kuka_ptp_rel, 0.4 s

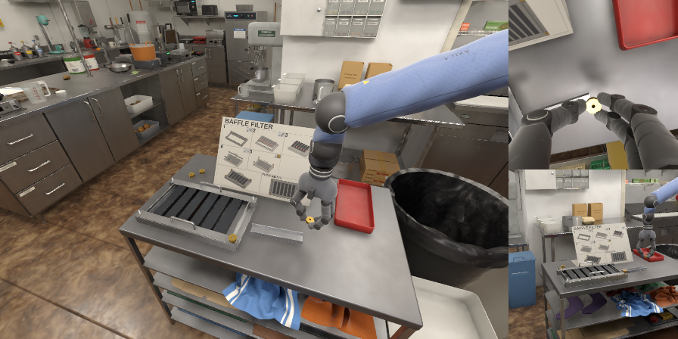R joints 127 45 -133 129 -62 11 -58, 594 -268 93, -1 1 -100, -71 -71 0, 13, tips 0 -22 176, 15 15 178, -15 13 177. Torso joints 652. Head -9 35. Camera 142 -20 634, 80 -12 -58, -15 -99 0

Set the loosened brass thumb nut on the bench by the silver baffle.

PTP_REL {A1 -7.14, A2 6.37, A3 4.28, A4 2.61, A5 -4.37, A6 -6.63, A7 18.26}
GRIP(0.0)
